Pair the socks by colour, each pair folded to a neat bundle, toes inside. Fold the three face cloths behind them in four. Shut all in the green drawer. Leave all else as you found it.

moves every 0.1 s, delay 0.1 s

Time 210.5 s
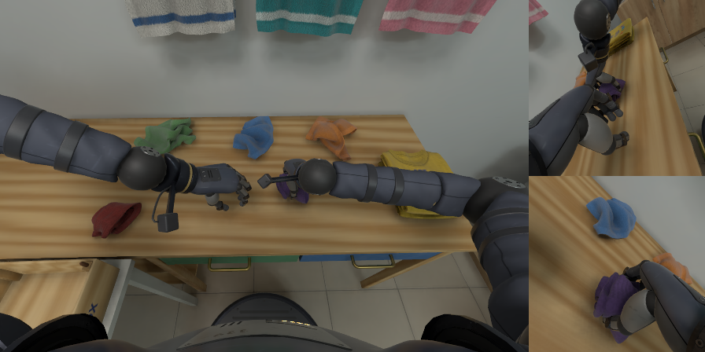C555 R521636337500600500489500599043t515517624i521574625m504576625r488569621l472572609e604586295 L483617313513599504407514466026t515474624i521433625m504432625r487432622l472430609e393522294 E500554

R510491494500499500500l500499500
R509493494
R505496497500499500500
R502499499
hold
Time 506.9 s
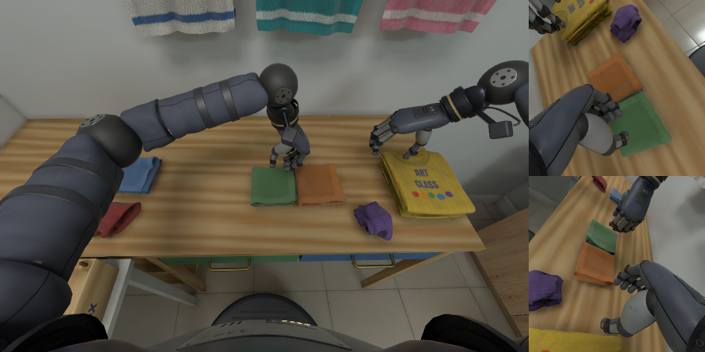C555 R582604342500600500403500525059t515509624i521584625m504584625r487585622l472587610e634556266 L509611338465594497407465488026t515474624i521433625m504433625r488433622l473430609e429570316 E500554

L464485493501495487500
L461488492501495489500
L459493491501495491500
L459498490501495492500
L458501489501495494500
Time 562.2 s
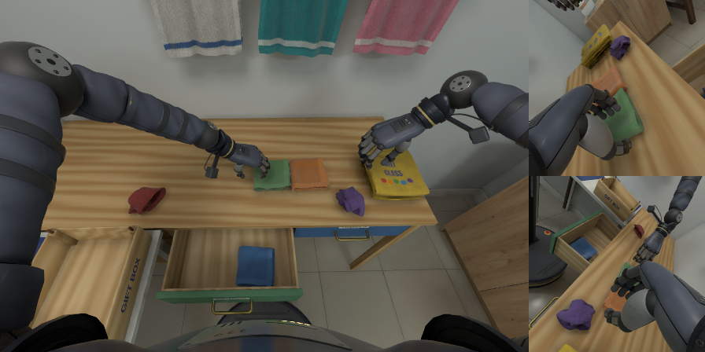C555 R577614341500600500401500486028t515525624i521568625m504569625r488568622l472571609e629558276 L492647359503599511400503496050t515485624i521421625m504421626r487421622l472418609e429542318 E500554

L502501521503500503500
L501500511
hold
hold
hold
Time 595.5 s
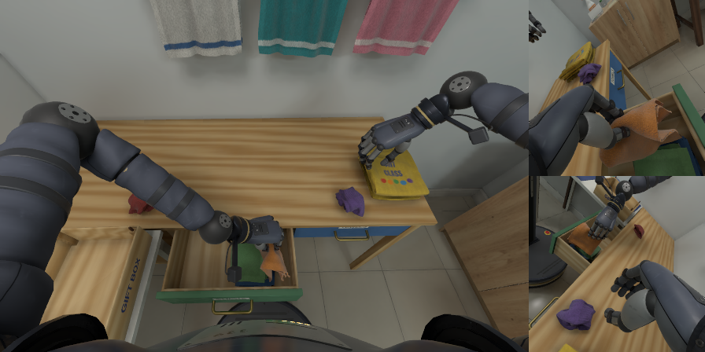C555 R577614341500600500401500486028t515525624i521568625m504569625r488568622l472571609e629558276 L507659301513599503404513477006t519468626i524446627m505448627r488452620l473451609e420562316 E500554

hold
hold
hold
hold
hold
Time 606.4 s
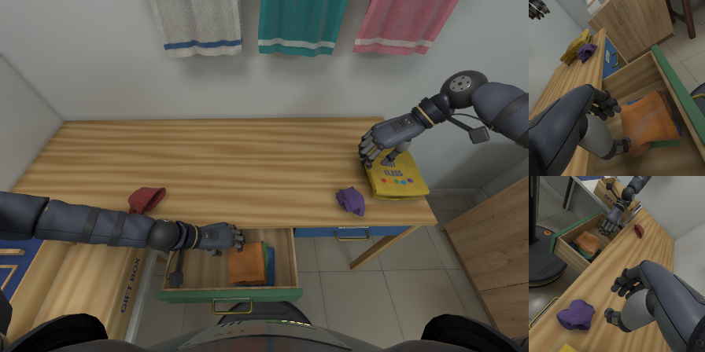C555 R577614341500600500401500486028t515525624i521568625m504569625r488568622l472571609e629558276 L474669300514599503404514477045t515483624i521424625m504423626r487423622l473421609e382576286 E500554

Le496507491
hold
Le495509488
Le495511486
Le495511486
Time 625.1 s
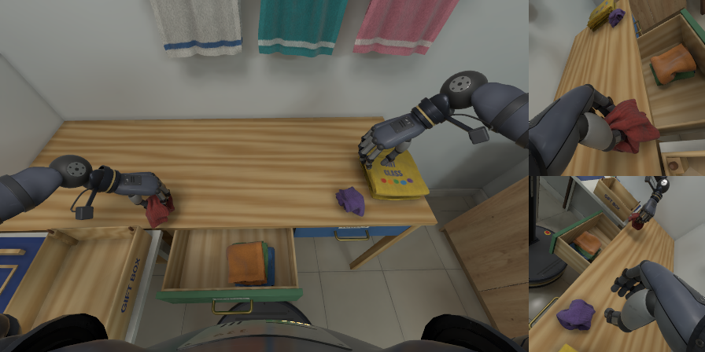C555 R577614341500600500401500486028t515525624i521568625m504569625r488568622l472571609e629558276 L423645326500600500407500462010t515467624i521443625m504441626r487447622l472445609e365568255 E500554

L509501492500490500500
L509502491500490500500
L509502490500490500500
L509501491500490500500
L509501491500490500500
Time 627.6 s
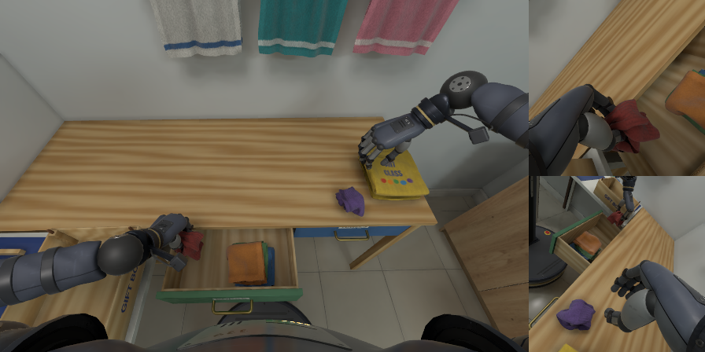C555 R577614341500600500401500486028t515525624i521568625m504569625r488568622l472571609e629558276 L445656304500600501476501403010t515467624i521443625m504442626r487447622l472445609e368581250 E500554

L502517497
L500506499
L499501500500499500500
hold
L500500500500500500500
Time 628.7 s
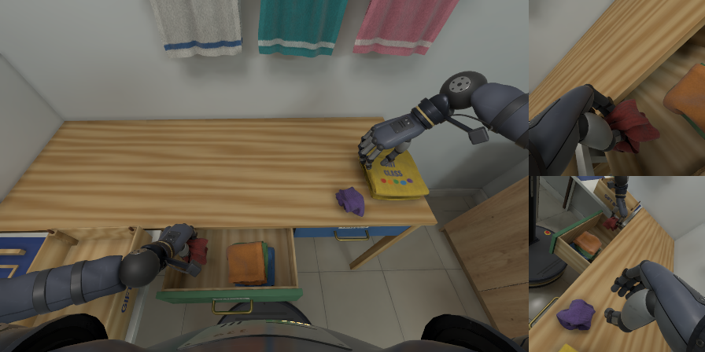C555 R577614341500600500401500486028t515525624i521568625m504569625r488568622l472571609e629558276 L446668303500600502487502401010t515467624i521443625m504442626r487447622l472445609e373591248 E500554

L501519498501496500500
L501513499501497500500
L501506499500498500500
hold
L500500500
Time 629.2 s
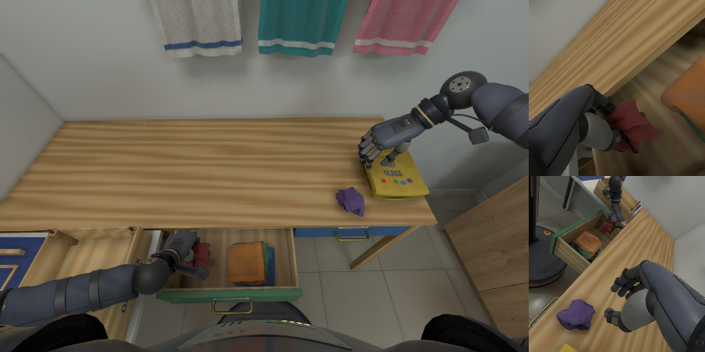C555 R577614341500600500401500486028t515525624i521568625m504569625r488568622l472571609e629558276 L447674302500600503492503400010t515467624i521443625m504442626r487447622l472445609e375595247 E500554

hold
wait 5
L500502500501499500500
L500504500501498501500
L500505500501497501500
L500506500501496501500
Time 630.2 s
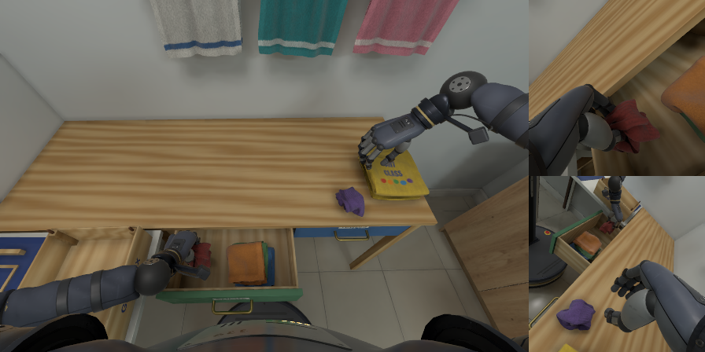C555 R577614341500600500401500486028t515525624i521568625m504569625r488568622l472571609e629558276 L446676302499600504494504400010t515467624i521443625m504442626r487447622l472445609e376597247 E500554

L500506500501496501500
L500506500501497501500
L501506500501497501500
L501506500501496502500
L500505500501496502500
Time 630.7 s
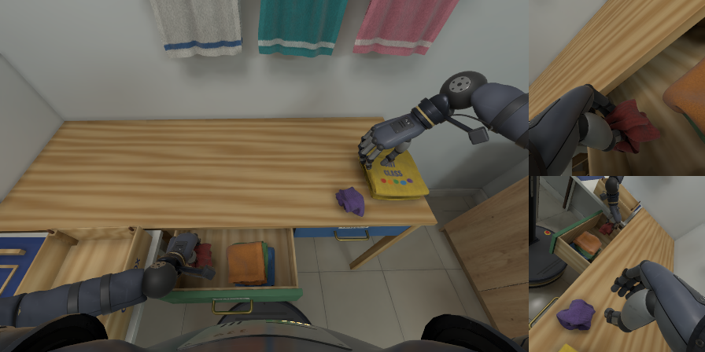C555 R577614341500600500401500486028t515525624i521568625m504569625r488568622l472571609e629558276 L447679302497600506501506400010t515467624i521443625m504442626r487447622l472445609e379601246 E500554

L500505500502497501500
L500506500502497501500
L500506500501497501500e505506502
L501506500501496501500
L500506500501496501500
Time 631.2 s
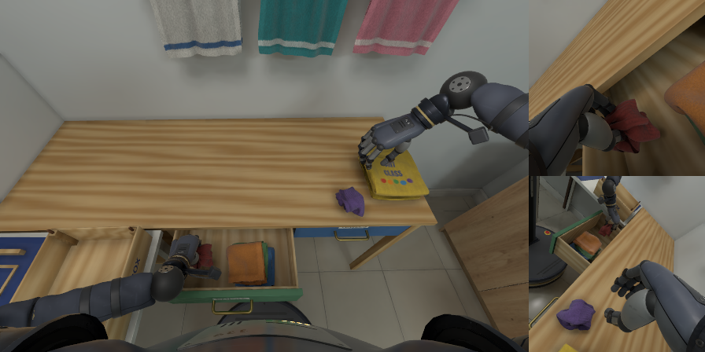C555 R577614341500600500401500486028t515525624i521568625m504569625r488568622l472571609e629558276 L446682302494600508507508401010t515467624i521443625m504442626r487447622l472445609e382605246 E500554

L500506500501497501500
L500505501502497501500
L501506501502497502500
L501506501501498502500
L501505502501498501500
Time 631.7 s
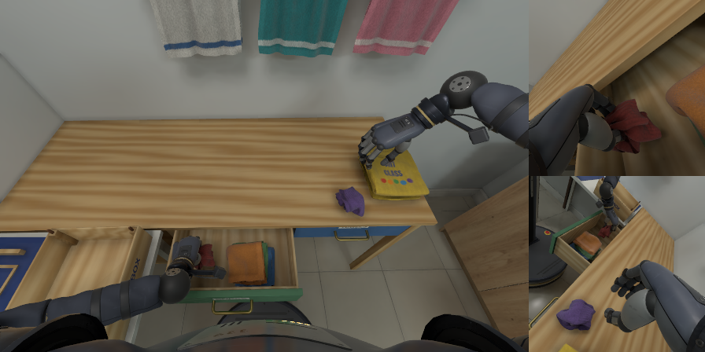C555 R577614341500600500401500486028t515525624i521568625m504569625r488568622l472571609e629558276 L447685303492599510512511401010t515467624i521443625m504442626r487447622l472445609e385608245 E500554

L500505502502498501500
L500505502502498501500
L500505502502498501500
L500505503502498501500
L501505503502498501500
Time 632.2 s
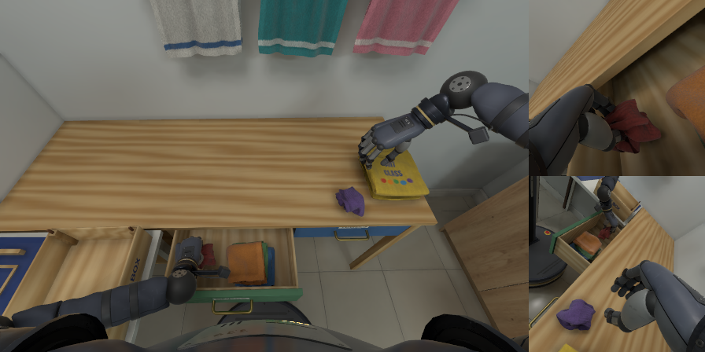C555 R577614341500600500401500486028t515525624i521568625m504569625r488568622l472571609e629558276 L447688304489599513516515402010t515467624i521443625m504442626r487447622l472445609e387611244 E500554

L501505502502498501500
L500505502
L500505502502499501500
L500505503502498501500
L501505502
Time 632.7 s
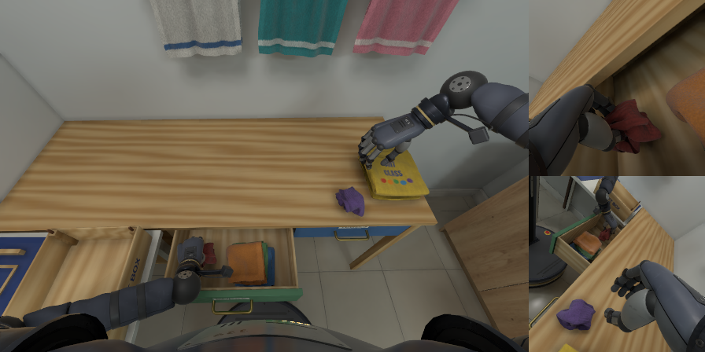C555 R577614341500600500401500486028t515525624i521568625m504569625r488568622l472571609e629558276 L447691305487598516518518403010t515467624i521443625m504442626r487447622l472445609e390614244 E500554

L501505503501498501500
L501505503502499501500
L501505503
L500505503501500500500
L500504504501499500500
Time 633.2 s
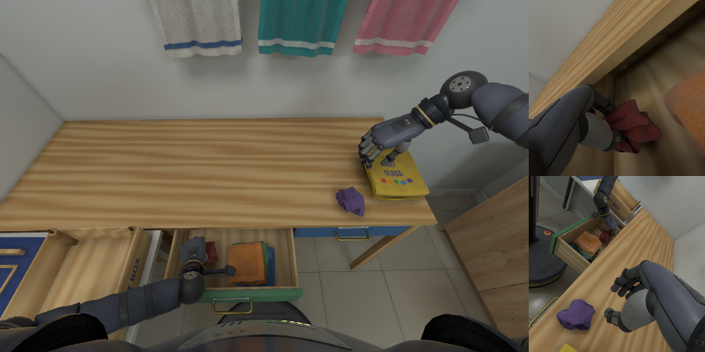C555 R577614341500600500401500486028t515525624i521568625m504569625r488568622l472571609e629558276 L447693307486597518520520404010t515467624i521443625m504442626r487447622l472445609e393616244 E500554

L500504503
L500504503
L500504504501500500500
L500504504
L500505503
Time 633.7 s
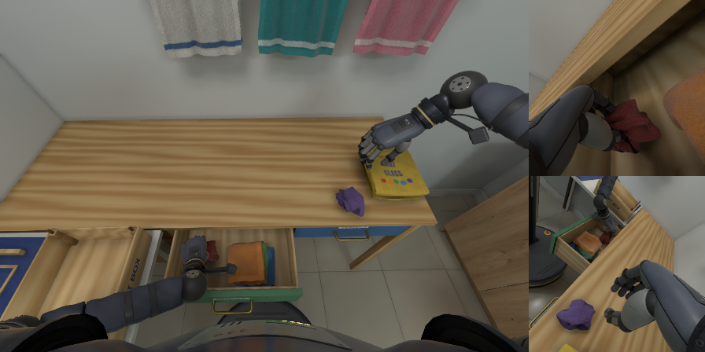C555 R577614341500600500401500486028t515525624i521568625m504569625r488568622l472571609e629558276 L447696309486597519521522405010t515467624i521443625m504442626r487447622l472445609e394617245 E500554

L500504504
L500504504e503502505
L500504504e503502505
L500505503e503502503
L500505502e504502502
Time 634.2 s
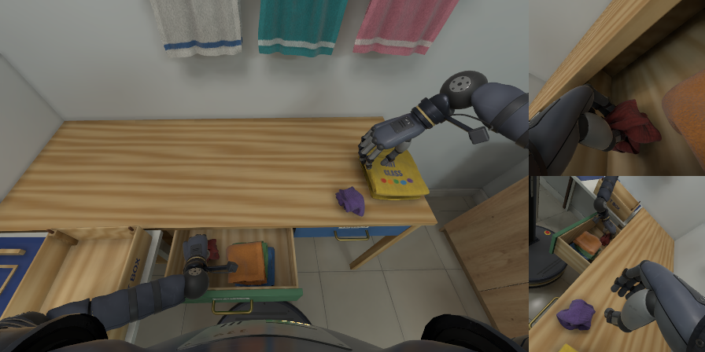C555 R577614341500600500401500486028t515525624i521568625m504569625r488568622l472571609e629558276 L447698311486597519521522405010t515467624i521443625m504442626r487447622l472445609e396618246 E500554

L500505502e504502502
L500505502501500500500e504502502
L500505503
L500505503
L500505502
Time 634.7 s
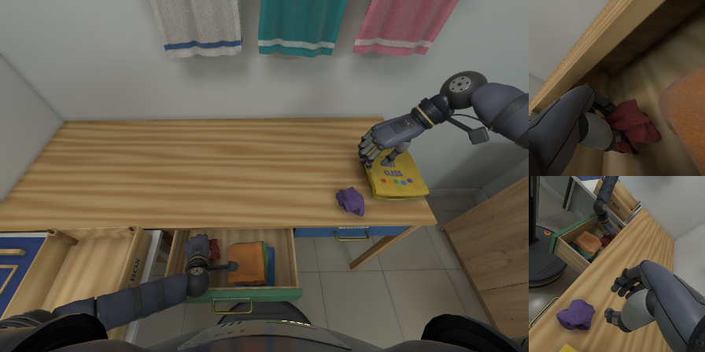C555 R577614341500600500401500486028t515525624i521568625m504569625r488568622l472571609e629558276 L447701313486597520521523405010t515467624i521443625m504442626r487447622l472445609e397619247 E500554

L500505501
L500505501
L500506502
L500506501
L500505501r500501500
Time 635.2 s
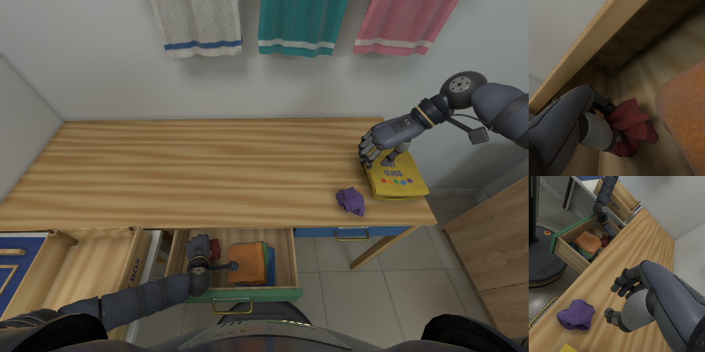C555 R577614341500600500401500486028t515525624i521568625m504569625r488568622l472571609e629558276 L447704313486597520521523405010t515467624i521443625m504442626r487447622l472445609e399620248 E500554

hold
hold
hold
Lt500501500i500498500m500498500r500497501l500498500
Lt499516503i501483504m500484503r499483504l498486502
Lt499536501i501464502m500469503r499460503l497462499
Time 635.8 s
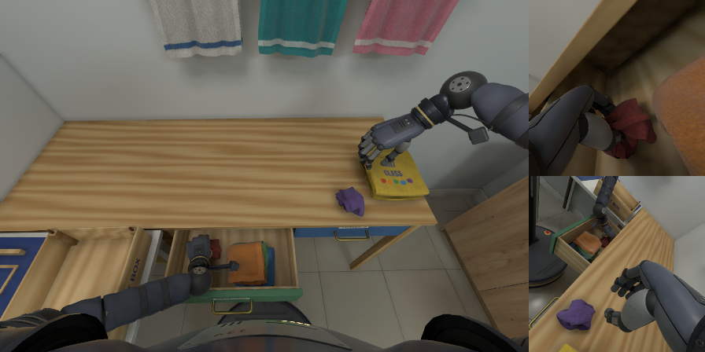C555 R577614341500600500401500486028t515525624i521568625m504569625r488568622l472571609e629558276 L447705314485597520521523405012t515468624i521441626m504440626r487446623l472444610e399620248 E500554

Lt500541498i500463499m500459499r500456500l499459495
Lt501532495i500471495r501470497l502469491
Lt502524494m500484497r501486497
Lt502517495i500493498m500494499r501491497l502493496
Lt502511496m500497499
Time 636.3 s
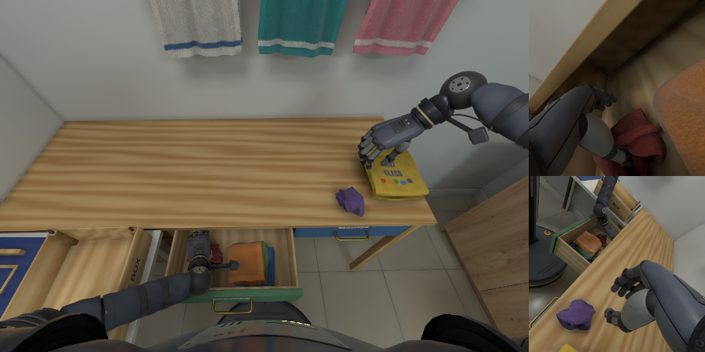C555 R577614341500600500401500486028t515525624i521568625m504569625r488568622l472571609e629558276 L447704314486597520521523405096t514513622i522396624m504396626r487398623l471397603e399620248 E500554

hold
Lt502502499r500499500
Lt502499500
Lt502497501
Lt501496502
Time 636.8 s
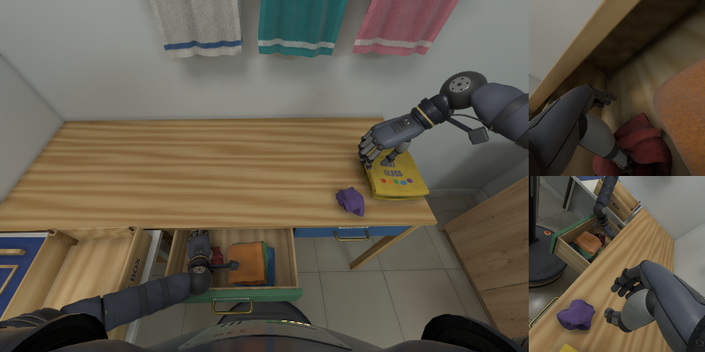C555 R577614341500600500401500486028t515525624i521568625m504569625r488568622l472571609e629558276 L447705314486597520521523405096t515520620i521394624m504394625r488393622l472395602e399620248 E500554

L500501499t501495502
Lt501493503
Lt502493503
L499501500t501493502
Lt501493502
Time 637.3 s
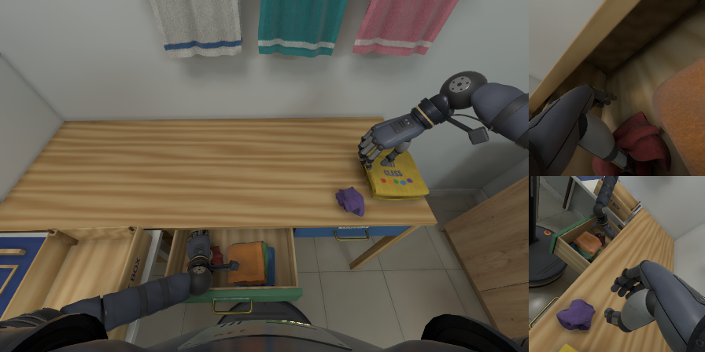C555 R577614341500600500401500486028t515525624i521568625m504569625r488568622l472571609e629558276 L448705314486597520521522405096t515516622i521394624m504394625r488393622l472395602e399620248 E500554

L499501500
Lt501495502
L499500500500500501500
hold
hold
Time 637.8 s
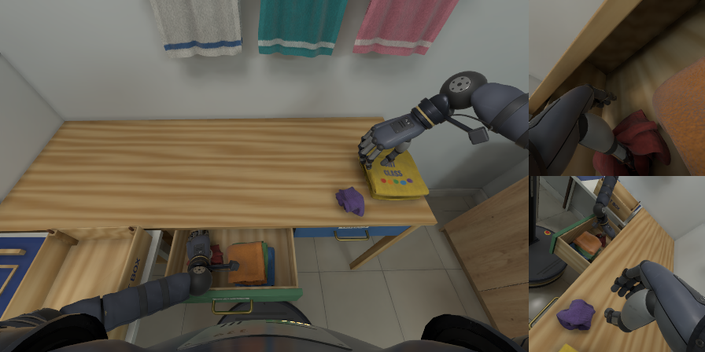C555 R577614341500600500401500486028t515525624i521568625m504569625r488568622l472571609e629558276 L447704313485597519520522405096t516510624i521394624m504394625r488393622l472395602e399620248 E500554

hold
L500500500t501500500
Lt500501500
hold
L500500499
Lt500501499
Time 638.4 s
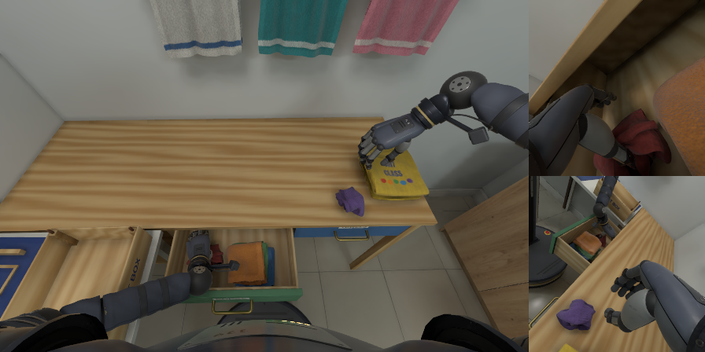C555 R577614341500600500401500486028t515525624i521568625m504569625r488568622l472571609e629558276 L447704313485597519520522405096t516510624i521394624m504394625r488393622l472395602e399620248 E500554

hold
L500500500t500501499
Lt499501500
hold
L500499500t499502499
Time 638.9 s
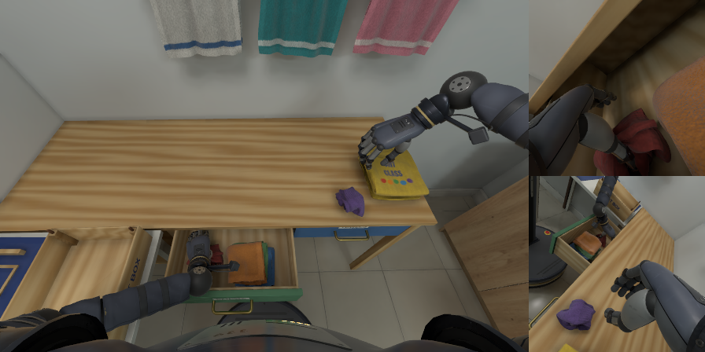C555 R577614341500600500401500486028t515525624i521568625m504569625r488568622l472571609e629558276 L447704313485597519520522405096t515512623i521394624m504394625r488393622l472395602e399620247 E500554

Lt499503498
Lt500501500
Lt500499501
L500499500t500498501
hold
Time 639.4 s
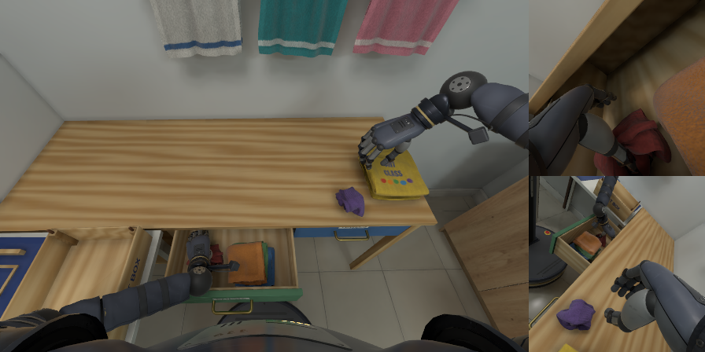C555 R577614341500600500401500486028t515525624i521568625m504569625r488568622l472571609e629558276 L447704313485597520520522405096t515513623i521394624m504394625r488393622l472395602e399620247 E500554

hold
hold
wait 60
L500498499
L501497497
L501496496501500500500
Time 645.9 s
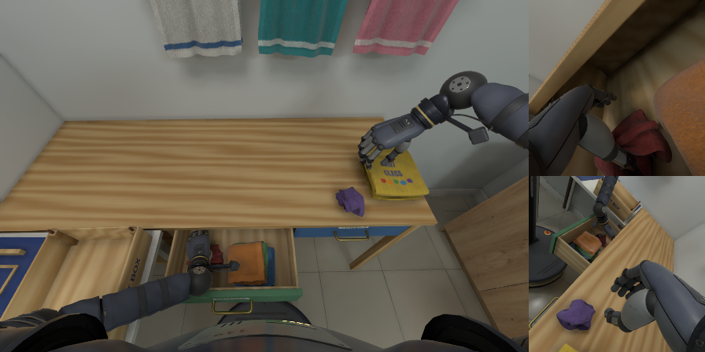C555 R577614341500600500401500486028t515525624i521568625m504569625r488568622l472571609e629558276 L448703313485597520520522405096t515512623i521394624m504394625r488393622l472395602e398620247 E500554

L500495496
L500495496501499500500
L500496496
L501496496501500500500
L501495496
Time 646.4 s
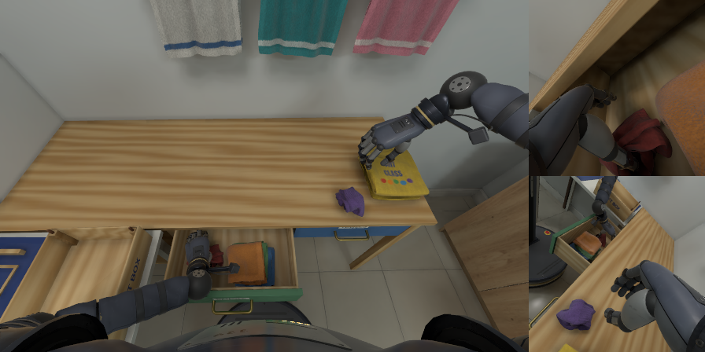C555 R577614341500600500401500486028t515525624i521568625m504569625r488568622l472571609e629558276 L448701311485597521521524405096t515512623i521394624m504394625r488393622l472395602e397619245 E500554

L501495496
L500496496501500501500
L500496496
L501496496500500500500
L500496496
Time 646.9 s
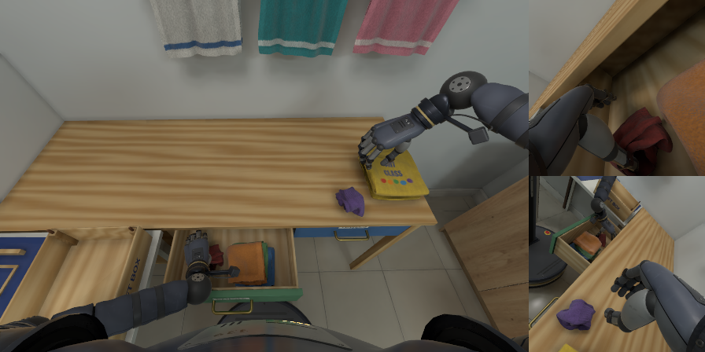C555 R577614341500600500401500486028t515525624i521568625m504569625r488568622l472571609e629558276 L448698309484596522521525406096t515512623i521394624m504394625r488393622l472395602e397619244 E500554

L500496496499500500500
L500496495
L500496495
L500497495
L501497496
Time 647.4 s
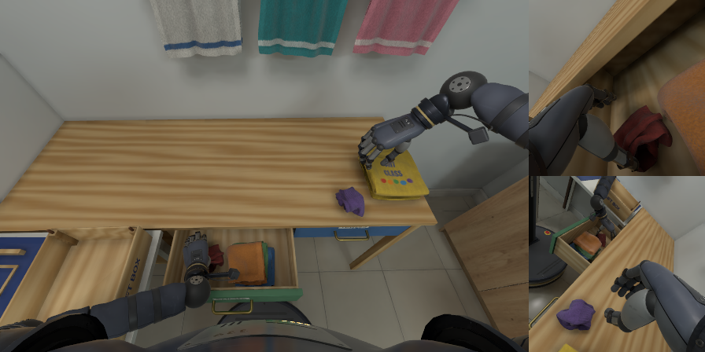C555 R577614341500600500401500486028t515525624i521568625m504569625r488568622l472571609e629558276 L448696306484596521521525405096t515512623i521394624m504394625r488393622l472395602e395618243 E500554

L501496496499500499500
L500496496
L500496496499500500500e496498502
L500496495
L500496496499500500500
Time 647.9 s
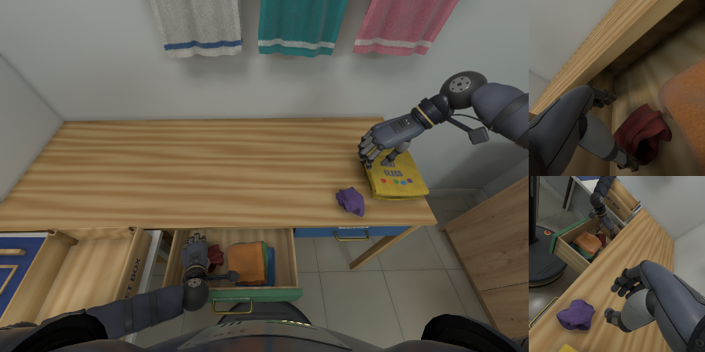C555 R577614341500600500401500486028t515525624i521568625m504569625r488568622l472571609e629558276 L449694304485597520521523405096t515512623i521394624m504394625r488393622l472395602e394617243 E500554

L500496496
L501495497
L501495496499500499500
L500496496
L500496496499500500500
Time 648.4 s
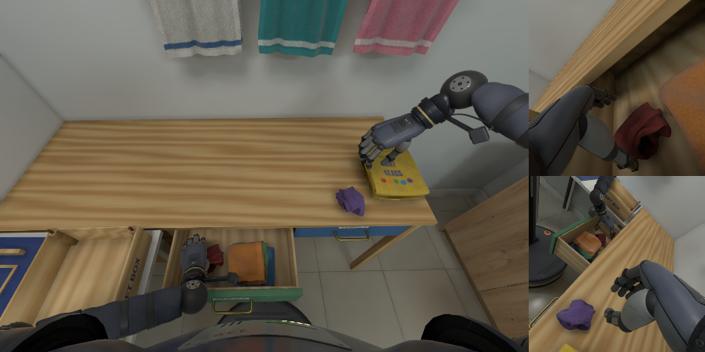C555 R577614341500600500401500486028t515525624i521568625m504569625r488568622l472571609e629558276 L449692302486597519521521405096t515512623i521394624m504394625r488393622l472395602e392615242 E500554

L500495497499500500500
L500495497499500499500
L500495497499500499500
L501495497499500499500
L501495498499500499500
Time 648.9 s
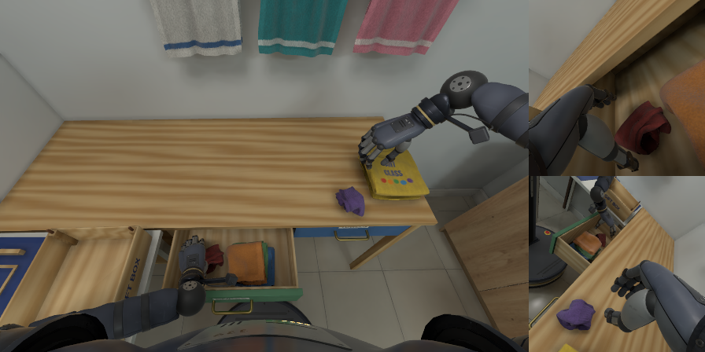C555 R577614341500600500401500486028t515525624i521568625m504569625r488568622l472571609e629558276 L449689300486598517521520404096t515512623i521394624m504394625r488393622l472395602e391614241 E500554

L500495498498500500500
L500495498498500500500
L500494498
L500494498499500499500
L500494499
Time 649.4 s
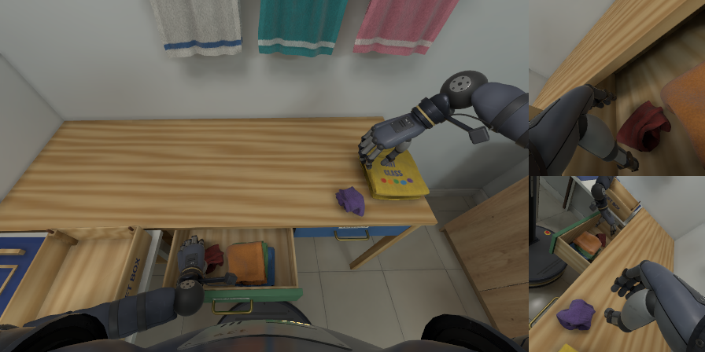C555 R577614341500600500401500486028t515525624i521568625m504569625r488568622l472571609e629558276 L449686299487598515521517404096t515512623i521394624m504394625r488393622l472395602e389613241 E500554

L500494499499500500500
L500494499499500500500
L500494499
L500494500499500500500
L500495499498500500500
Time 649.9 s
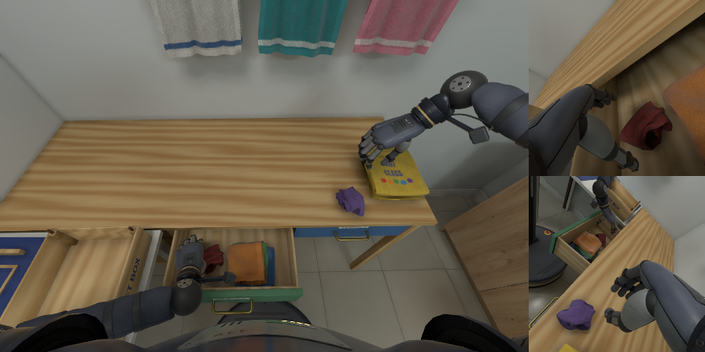C555 R577614341500600500401500486028t515525624i521568625m504569625r488568622l472571609e629558276 L449683298488598513521515404096t515512623i521394624m504394625r488393622l472395602e388612241 E500554

L500494500
L500494500499500499500
L500494500499500499500
L500494499
L500495500499500500500
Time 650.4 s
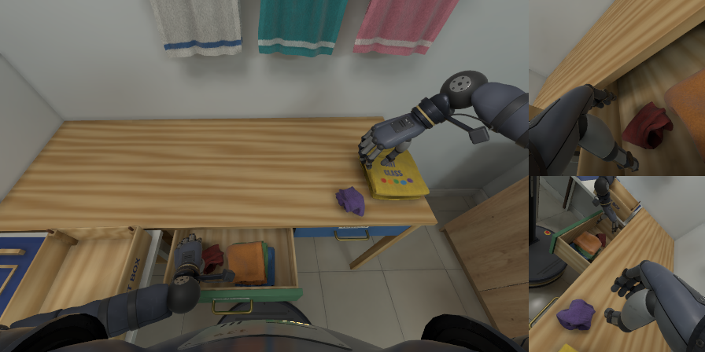C555 R577614341500600500401500486028t515525624i521568625m504569625r488568622l472571609e629558276 L449680298489599511522513403096t515512623i521394624m504394625r488393622l472395602e387611242 E500554

hold
hold
L500500499
hold
hold
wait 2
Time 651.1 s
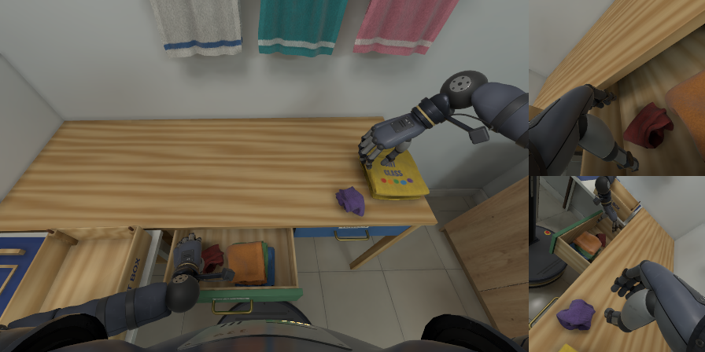C555 R577614341500600500401500486028t515525624i521568625m504569625r488568622l472571609e629558276 L449679298489599510522512403096t515512623i521394624m504394625r488393622l472395602e387611242 E500554

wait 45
L500501500
L499503501
L499505501e500499503
L499505501
L499505501
L499505502501500500500
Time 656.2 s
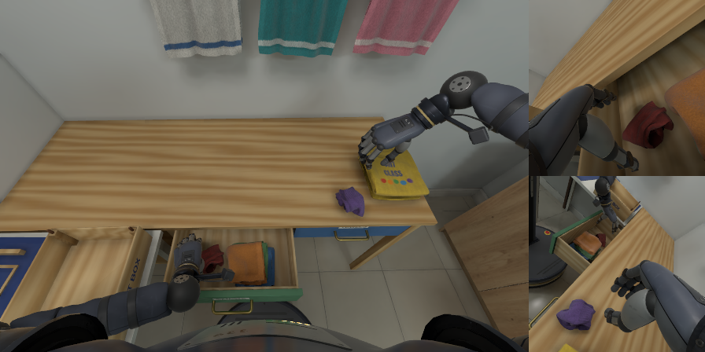C555 R577614341500600500401500486028t515525624i521568625m504569625r488568622l472571609e629558276 L449682298489599510521512403096t515512623i521394624m504394625r488393622l472395602e387611242 E500554

L498505502
L499506501
L499506501
L499505501
L499505501501501500500
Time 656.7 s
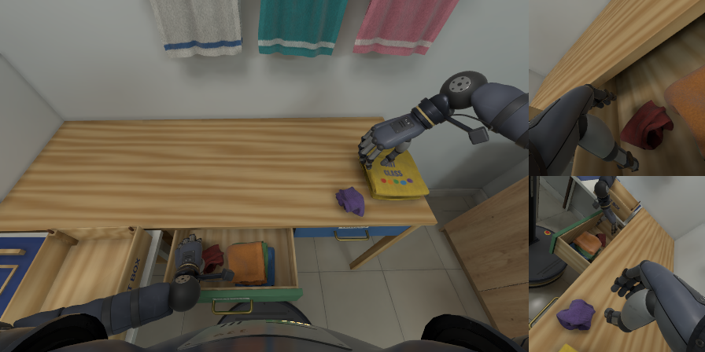C555 R577614341500600500401500486028t515525624i521568625m504569625r488568622l472571609e629558276 L448685299489599510521513403096t515512623i521394624m504394625r488393622l472395602e388612242 E500554

L499505501
L499506501
L499506501
L498505501
L498505501
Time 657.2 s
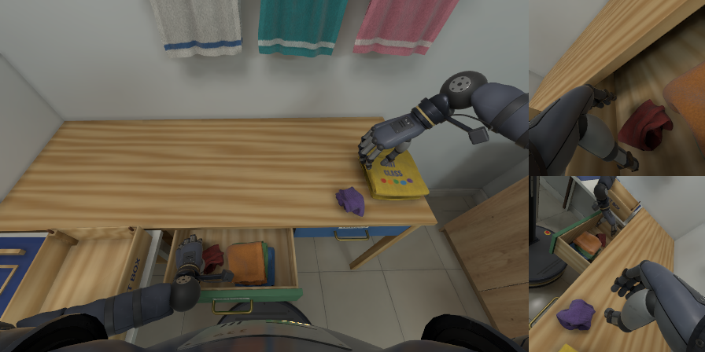C555 R577614341500600500401500486028t515525624i521568625m504569625r488568622l472571609e629558276 L447688300489599511521514403096t515512623i521394624m504394625r488393622l472395602e388612242 E500554

L499505502501500500500
L499505502
L499505501
L499506501
L499506501501500500500
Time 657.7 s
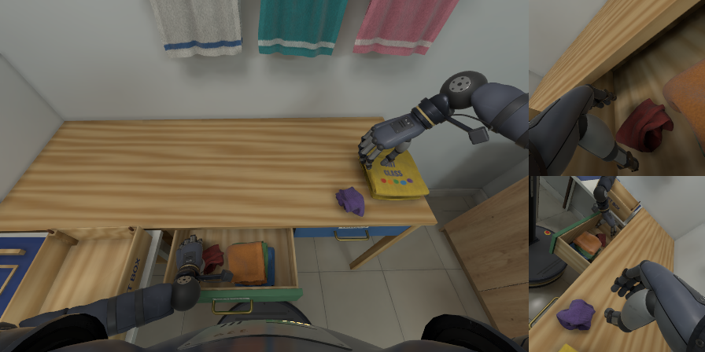C555 R577614341500600500401500486028t515525624i521568625m504569625r488568622l472571609e629558276 L447691301489599512521514403096t515512623i521394624m504394625r488393622l472395602e389613242 E500554

L500505502
L500505501
L499505502501500501500
L499506502
L499506501
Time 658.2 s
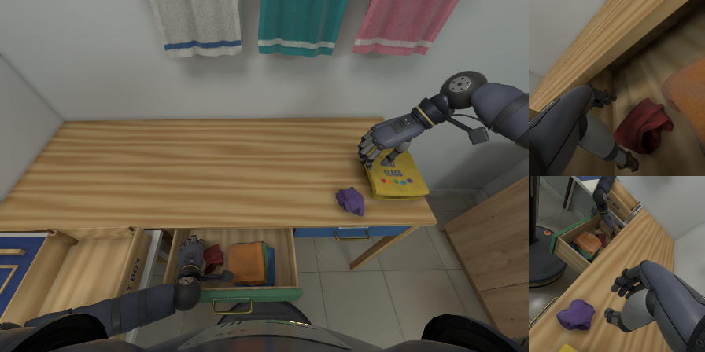C555 R577614341500600500401500486028t515525624i521568625m504569625r488568622l472571609e629558276 L447694302488598514520516403096t515512623i521394624m504394625r488393622l472395602e391614242 E500554

L499505501
L499505501
L499506501501500500500
L500506501e502502503
L500505501
